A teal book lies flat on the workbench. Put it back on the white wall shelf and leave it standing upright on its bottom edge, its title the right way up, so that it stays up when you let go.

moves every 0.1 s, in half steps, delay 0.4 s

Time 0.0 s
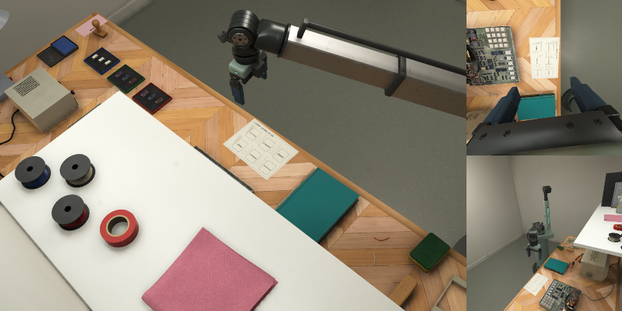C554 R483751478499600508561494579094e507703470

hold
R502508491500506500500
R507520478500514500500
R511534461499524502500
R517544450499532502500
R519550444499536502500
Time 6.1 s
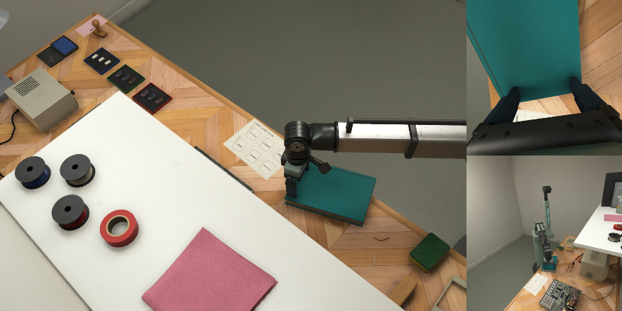C554 R513820445500600500454500411094e536765442

R555520553500552500500
R554520548500548500500
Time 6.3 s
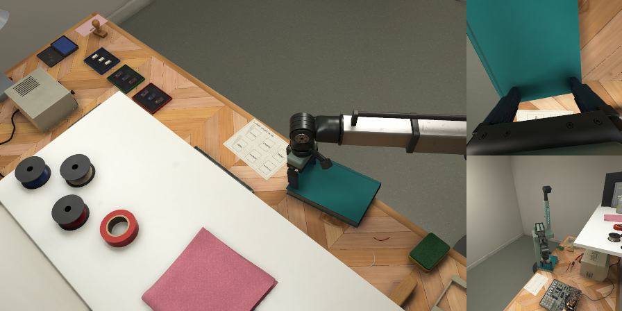C554 R517820452500600500439500421094e540765448

R545520536500538500500
R537520527500528500500
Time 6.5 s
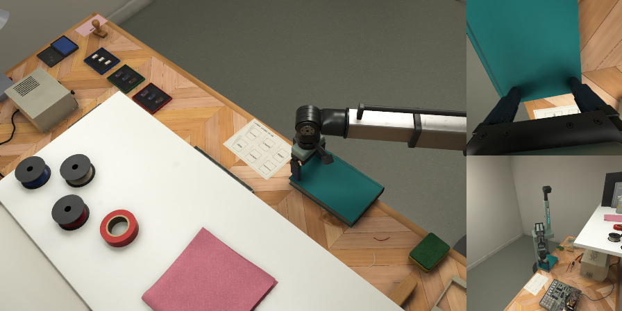C554 R521820458500600500425500433094e545765453

R524520515500516500500
hold
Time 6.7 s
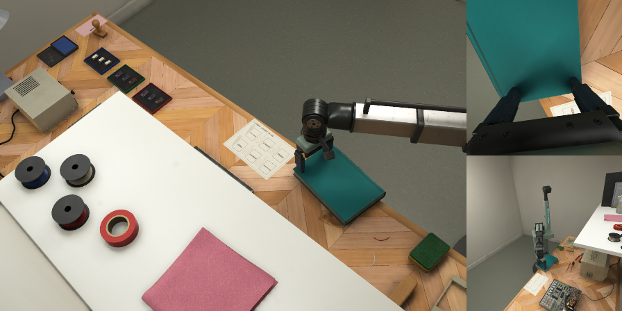C554 R526820463500600500415500448094e550765458

hold
R503506500
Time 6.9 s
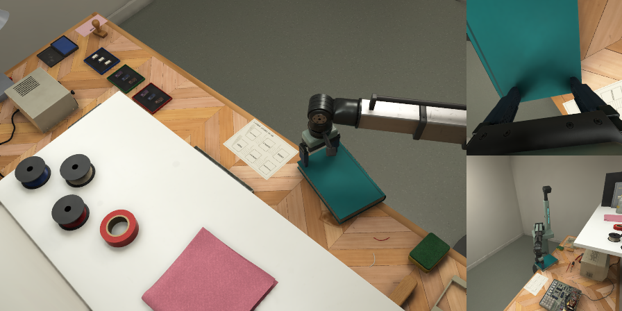C554 R530820466500600500409500459094e554765461

R503494502498498499464
R503482512491494508500
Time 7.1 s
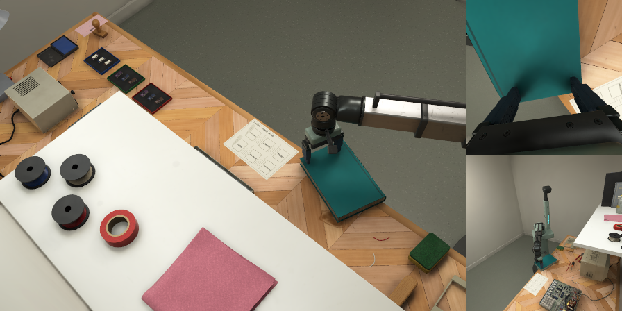C554 R532820468500600500407500463094e556765463

R503474522482490517500
R505472534475486526500
R504474538472482531500
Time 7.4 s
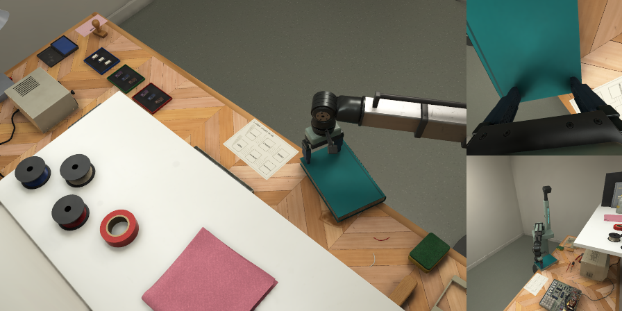C554 R532820468500600500407500463094e556765463

R509478539467480535500
R511488533467482535500
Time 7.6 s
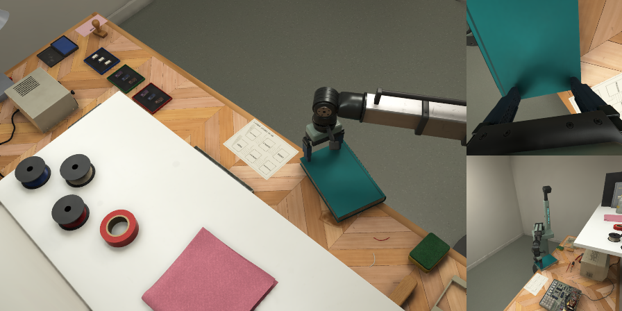C554 R532818469496600496408495460094e558764465

R515496531465482537500
R516504525465482537500
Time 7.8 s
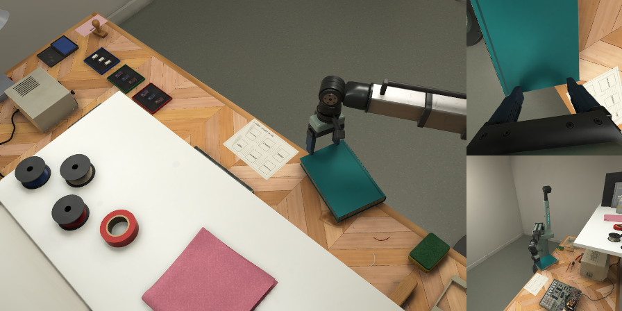C554 R533815473487598486412482456077e562762472

R519512522465482537500
R520516517464482538500
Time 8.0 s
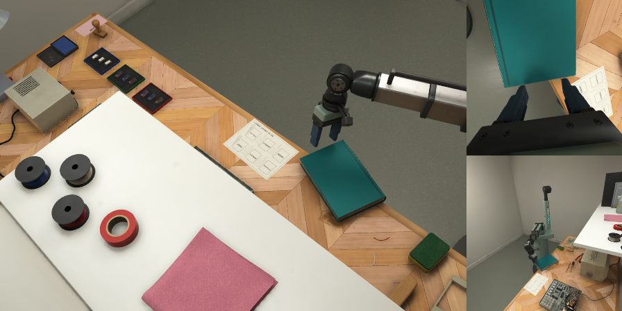C554 R534813476477593473418466453059e569762481

R522518514464482538500
R525520514465484537500
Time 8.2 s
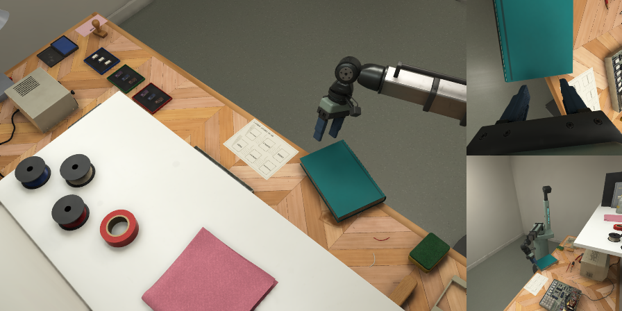C554 R535813479467586461426451454058e575765490

R526522512465484537500
R527522510465482537500
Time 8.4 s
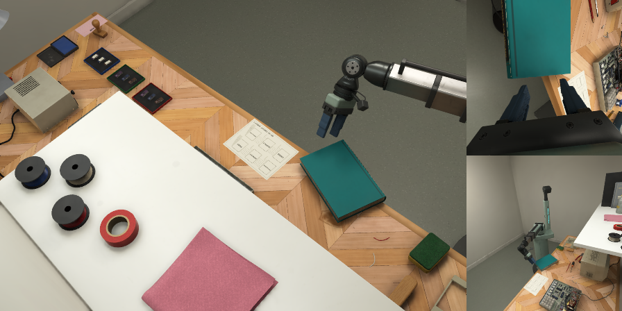C554 R537815481460575448437436456058e581770498

R526520509467482538500
R527522507465482537500
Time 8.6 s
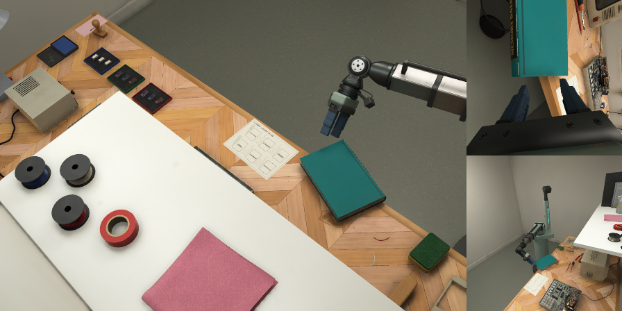C554 R540816483454562437449423462058e586778505

R528520506468484533500
R526518505470486530500
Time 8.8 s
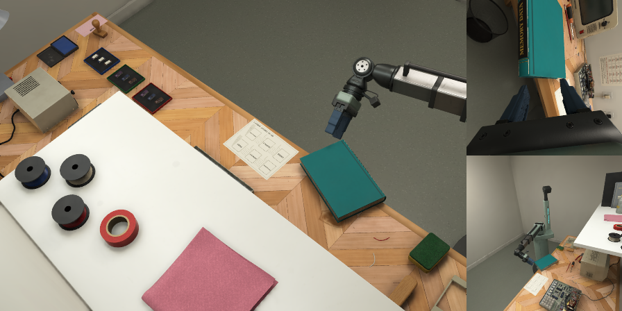C554 R542819484451548427461413469058e591787511

R523514502475488526500
R517512500483490520500
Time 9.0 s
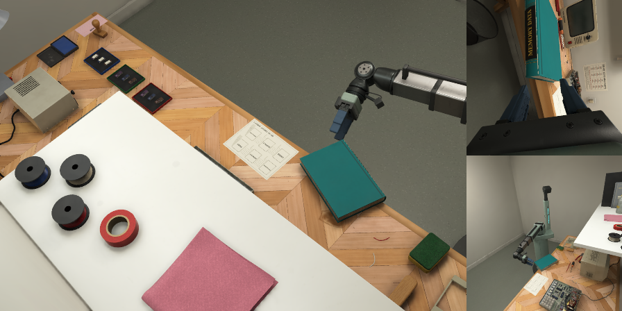C554 R545821485450531419476405478058e593797516

R510506500490494510500
hold
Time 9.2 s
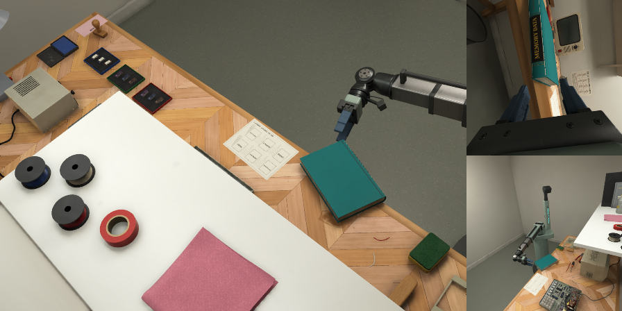C554 R548823486452516414488401489058e595807520

R500500500500500500500
hold
